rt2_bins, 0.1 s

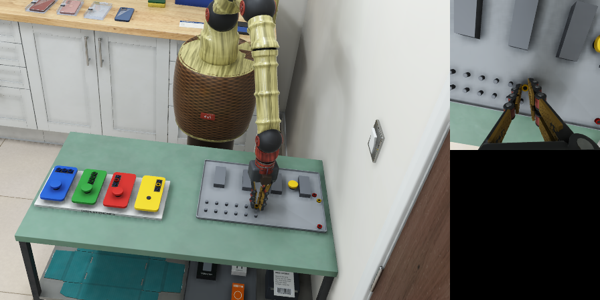R 614 253 31, 0 0 -100, -34 94 0, 15. Base. Camera 1853 208 1220, -78 -6 -62, -14 99 9

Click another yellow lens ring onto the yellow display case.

0 128 123 138 128 128 128 254 128 128 128
